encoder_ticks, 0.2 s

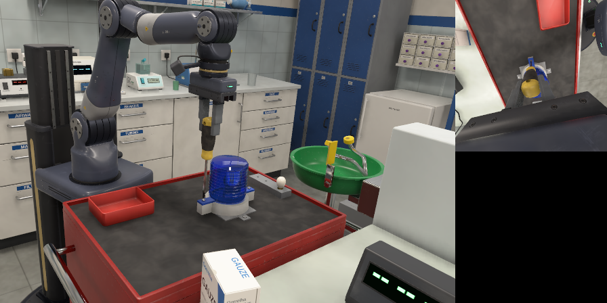R joints 5 31 54 0 96 96, 552 -38 1113, -2 0 -100, -98 18 2, 31. Torso joints 451. Camera 1087 -727 1358, -54 78 -33, 81 59 7
2099,2396,2662,2049,3145,3141,31,451

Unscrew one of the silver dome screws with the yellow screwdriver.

2099,2395,2662,2047,3143,3464,22,451
